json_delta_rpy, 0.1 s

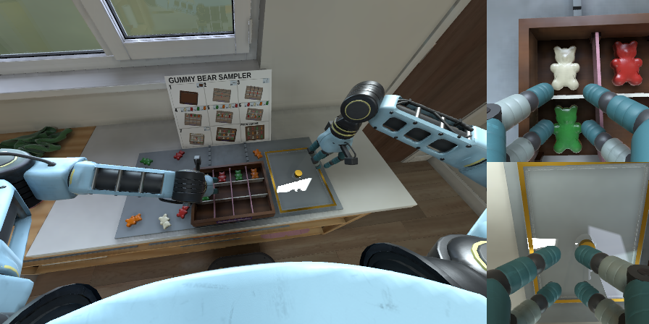R 395 -294 159, 0 0 -100, 0 100 0, 11, tips 19 -13 131, 19 14 131, -19 14 131, -19 -14 131. L 396 102 56, 43 2 -90, -2 -100 -4, 23, tips 18 20 131, 19 -19 131, -19 -20 131, -19 20 131. Base. Camera 124 -9 594, 56 -6 -83, -11 -99 0

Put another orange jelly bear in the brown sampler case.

{"left": {"grip": 0.22}}
